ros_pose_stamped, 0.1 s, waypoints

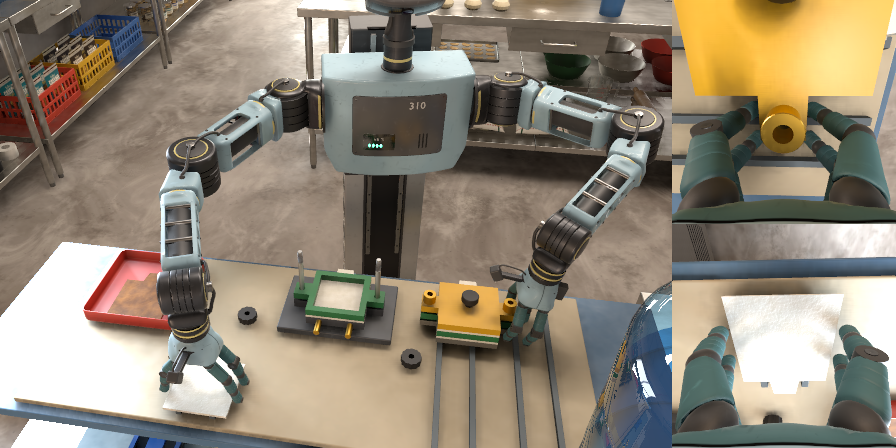R 592 -383 36, 0 0 -100, -22 -98 0, 112, tips 18 -66 131, 19 66 131, -19 66 131, -19 -66 131. L 483 195 32, -2 -18 -98, -98 21 -2, 44, tips 18 30 131, 19 -30 131, -19 -30 131, -19 29 131. Base. Camera 1270 -171 897, -79 2 -61, 4 100 -1
right_pose: {position: {x: 0.5918, y: -0.3835, z: 0.0357}, orientation: {x: -0.994, y: 0.110, z: 0.003, w: 0.001}}
right_gripper: {position: 0.1117}
right_thumb: {thumb_x: 0.0182, thumb_y: -0.0663, thumb_z: 0.1314}
right_index: {index_x: 0.0186, index_y: 0.0655, index_z: 0.1310}
right_middle: {middle_x: -0.0186, middle_y: 0.0663, middle_z: 0.1312}
right_ring: {ring_x: -0.0186, ring_y: -0.0662, ring_z: 0.1312}
left_pose: {position: {x: 0.4835, y: 0.1945, z: 0.0319}, orientation: {x: 0.625, y: -0.775, z: 0.064, w: 0.066}}
left_gripper: {position: 0.0437}
left_thumb: {thumb_x: 0.0183, thumb_y: 0.0297, thumb_z: 0.1309}
left_index: {index_x: 0.0186, index_y: -0.0302, index_z: 0.1311}
left_middle: {middle_x: -0.0186, middle_y: -0.0296, middle_z: 0.1309}
left_ring: {ring_x: -0.0186, ring_y: 0.0294, ring_z: 0.1308}
base: {forward: 0.0000, left: 0.0000, turn_left: 0.000}

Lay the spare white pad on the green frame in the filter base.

right_pose: {position: {x: 0.5926, y: -0.3841, z: 0.0301}, orientation: {x: -0.994, y: 0.111, z: 0.003, w: 0.000}}
right_thumb: {thumb_x: 0.0182, thumb_y: -0.0662, thumb_z: 0.1315}
right_index: {index_x: 0.0186, index_y: 0.0665, index_z: 0.1312}
right_middle: {middle_x: -0.0186, middle_y: 0.0662, middle_z: 0.1313}
right_ring: {ring_x: -0.0186, ring_y: -0.0654, ring_z: 0.1311}
left_pose: {position: {x: 0.4832, y: 0.1941, z: 0.0322}, orientation: {x: 0.623, y: -0.777, z: 0.058, w: 0.069}}
left_gripper: {position: 0.0436}
left_thumb: {thumb_x: 0.0184, thumb_y: 0.0297, thumb_z: 0.1304}
left_index: {index_x: 0.0186, index_y: -0.0300, index_z: 0.1311}
left_middle: {middle_x: -0.0186, middle_y: -0.0294, middle_z: 0.1310}
left_ring: {ring_x: -0.0186, ring_y: 0.0291, ring_z: 0.1308}
base: {forward: 0.0004, left: 0.0003, turn_left: 0.000}
